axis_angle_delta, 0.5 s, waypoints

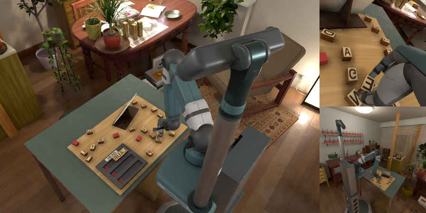R 405 -143 77, 9 17 -98, 75 -66 -4, 18, tips 15 24 124, 15 70 125, 7 43 68. Base. Camera -179 559 1247, 45 -53 -72, -75 -66 3

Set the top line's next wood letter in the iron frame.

position: 5.3 19.1 -0.1; rotation: 0.03 0.11 0.99 29.3; gripper: 0.3; thumb: 0.0 0.5 0.0; index: 0.0 -0.5 -0.1; middle: 0.0 0.0 0.0
base: 0.0 0.0 0.0
